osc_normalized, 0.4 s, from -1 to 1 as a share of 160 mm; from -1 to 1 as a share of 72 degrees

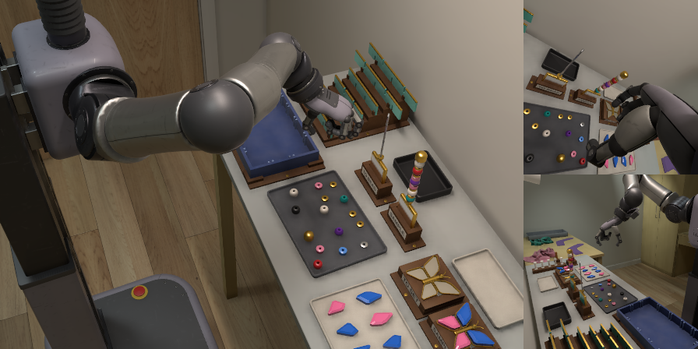R 444 -200 242, 0 0 -100, 83 -55 0, 38, tips 13 4 99, 13 72 97, 5 36 62, -9 33 55. Base. Camera -2 -937 1088, 26 61 -75, 92 -39 0

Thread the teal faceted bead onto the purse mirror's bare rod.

[0.089, 0.027, -0.255, -0.003, -0.004, -0.096, 0.59, 0.009, 0.079, -0.009, 0.010, -0.063, -0.007, 0.000, 0.000, 0.000, 0.000, 0.000, 0.000, 0.000, 0.000, 0.000]
